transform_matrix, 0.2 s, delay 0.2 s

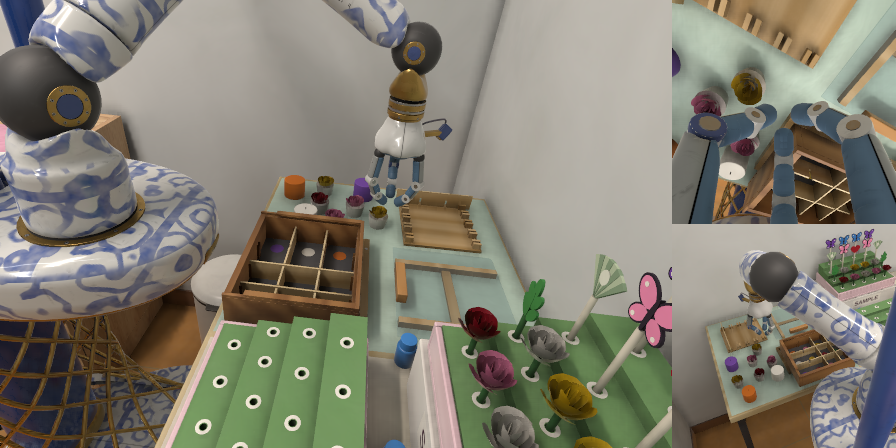R 511 195 895, 0 0 -100, 0 -100 0, 16, tips 0 -16 146, 14 8 147, -14 8 147. Base. Camera 441 -452 1247, -3 83 -55, 99 9 8
matrix: 1.000 0.000 0.002 0.511 0.000 -1.000 0.000 0.195 0.002 0.000 -1.000 0.895; gripper: 0.016; thumb: 0.000 -0.016 0.146; index: 0.014 0.008 0.147; middle: -0.014 0.008 0.147
base: 0.000 0.000 0.000

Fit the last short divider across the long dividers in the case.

matrix: 1.000 0.012 0.007 0.581 0.012 -1.000 0.008 0.280 0.007 -0.008 -1.000 0.893; thumb: 0.000 -0.017 0.147; middle: -0.014 0.008 0.146
